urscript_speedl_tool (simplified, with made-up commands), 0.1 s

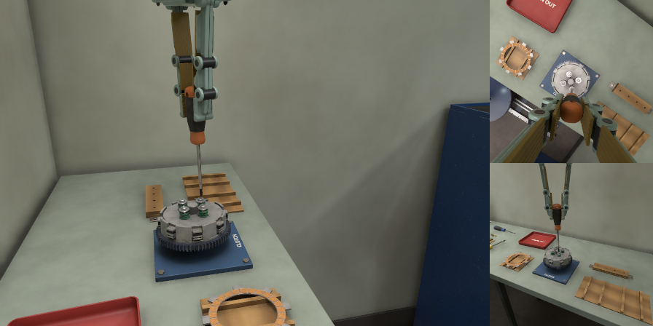R -85 118 663, 0 100 0, -64 0 76, 31. Base. Camera 395, 0 32 95, 100 0 0

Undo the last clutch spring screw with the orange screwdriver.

speedl(in_tool([0.001, 0.007, 0.000, 0.00, 0.00, 1.57]), a=5)
rq_move(224)
set_base([0.000, 0.000, 0.00])
